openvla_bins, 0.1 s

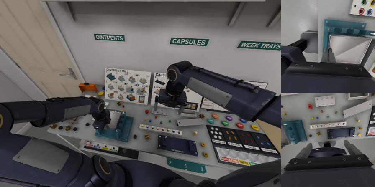R 138 86 495, 0 72 69, 98 13 -13, 110. L -218 215 616, 0 72 69, 18 -68 71, 2. Base. Camera 705, 0 -72 -69

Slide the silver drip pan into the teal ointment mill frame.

128 128 128 128 128 128 255 128 133 133 128 128 128 0 128 128 128
